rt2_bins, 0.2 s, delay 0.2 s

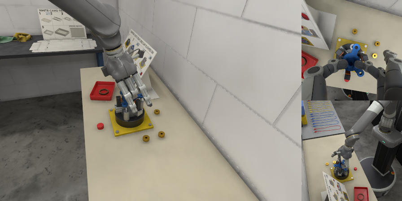R 645 73 146, 27 -9 -96, -16 -99 5, 17, tips 0 -23 158, 30 99 175, 0 17 160, -30 95 176. Camera 337 -386 523, 54 59 -60, 77 -64 7

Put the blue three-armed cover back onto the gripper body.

0 128 128 127 128 131 137 251 128 128 128 128 128 128 128 128 128 128 128 128
